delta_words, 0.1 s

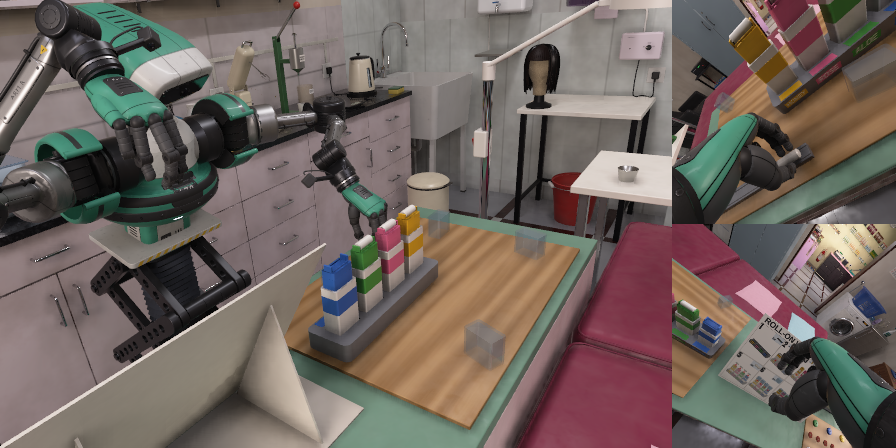R -257 188 641, 1 100 -1, 79 -1 -61, 38, tips 15 20 125, 24 73 125, 6 73 126, -10 41 66, -21 39 59. L 32 509 1031, 1 100 0, -79 1 62, 15, tips 15 -32 124, 24 -63 125, 6 -62 125, -10 -40 66, -22 -39 60. Base. Camera 546, -3 40 91, 100 9 0

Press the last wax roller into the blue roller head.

R right 0 close 1t500500500m500500500r500500500l500499501 L right 0 close 7t500497500i500505500m500505500l501500499 B500500500
